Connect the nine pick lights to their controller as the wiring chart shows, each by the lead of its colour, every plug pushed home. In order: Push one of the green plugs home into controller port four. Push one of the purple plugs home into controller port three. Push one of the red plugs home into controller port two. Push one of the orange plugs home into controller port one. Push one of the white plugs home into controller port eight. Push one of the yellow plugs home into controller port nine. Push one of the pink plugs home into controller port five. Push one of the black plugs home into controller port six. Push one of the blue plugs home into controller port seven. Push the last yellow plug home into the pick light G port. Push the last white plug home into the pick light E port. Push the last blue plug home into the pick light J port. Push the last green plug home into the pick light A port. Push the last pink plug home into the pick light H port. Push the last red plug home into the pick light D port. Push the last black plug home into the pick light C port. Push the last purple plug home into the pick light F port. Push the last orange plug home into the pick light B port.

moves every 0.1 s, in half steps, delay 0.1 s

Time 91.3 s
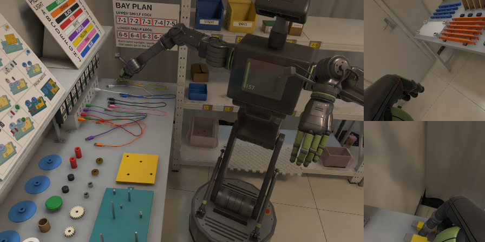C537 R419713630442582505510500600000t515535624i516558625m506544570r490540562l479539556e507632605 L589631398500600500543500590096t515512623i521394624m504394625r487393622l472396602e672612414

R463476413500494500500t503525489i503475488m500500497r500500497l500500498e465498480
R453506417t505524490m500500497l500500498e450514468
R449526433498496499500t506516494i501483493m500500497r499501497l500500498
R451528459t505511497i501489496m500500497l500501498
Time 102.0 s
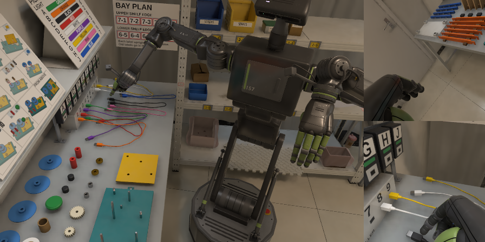C537 R421706577445583507510499599010t515529624i515565625m507544574r490540566l478539560e489622590 L589632398500600500543500590096t515512623i521394624m504394625r487393622l472396602e672613414

R523530457498500499500
R515528472
R510516487
R505504498
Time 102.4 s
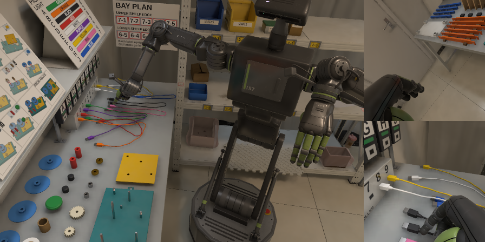C537 R426713569445583506510499599010t515529624i515565625m507544574r490540566l478539560e484624584 L589632398500600500543500590096t515512623i521394624m504394625r487393622l472396602e672613414

hold
hold
R498516506500500504500e487496484
R494532510
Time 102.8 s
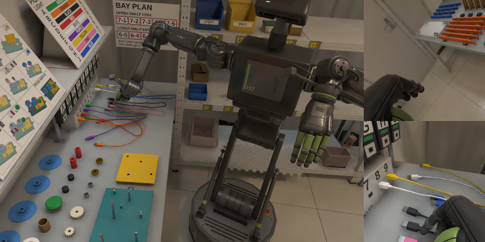C537 R426714569444583506510500599010t515529624i515565625m507544574r490540566l478539560e484625584 L589632398500600500543500590096t515512623i521394624m504394625r487393622l472396602e672613414

R493536508501500503500
R494530504
R490514503
R486502503t500505500i500496500
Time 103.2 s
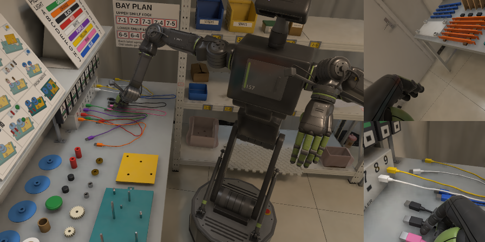C537 R423721570443582506510499599010t516529624i515565625m507544574r490540566l478539560e479626578 L589632397500600501543500590096t515512623i521394624m504394625r487393622l472396602e672612414

R490500503
R497502501t499504500i500496500
Rt499505500i501496500
Ri501496500
